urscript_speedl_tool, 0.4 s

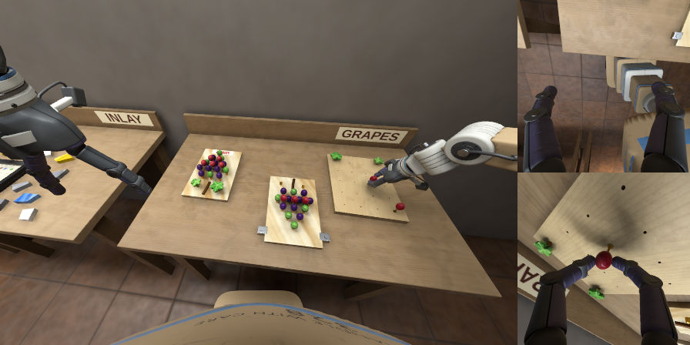R 436 499 415, 1 89 46, -72 32 -61, 20, tips 0 -19 146, 0 18 147. L -272 238 176, 0 100 0, 100 0 1, 126, tips 0 75 146, 0 -74 147. Base. Camera 558, 0 75 66, 100 0 0

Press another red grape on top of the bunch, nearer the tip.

speedl(in_tool([-0.003, -0.004, -0.008, 0.00, 0.00, 0.00]), a=5) # right
rq_move(249) # right
set_thumb([0.000, 0.024, -0.012]) # right
set_index([0.000, -0.038, -0.020]) # right
speedl(in_tool([0.000, 0.000, 0.000, 0.00, 0.00, 0.00]), a=5) # left
rq_move(0) # left
set_thumb([0.000, 0.000, 0.000]) # left
set_index([0.000, 0.000, 0.000]) # left
set_base([0.000, 0.000, 0.000])
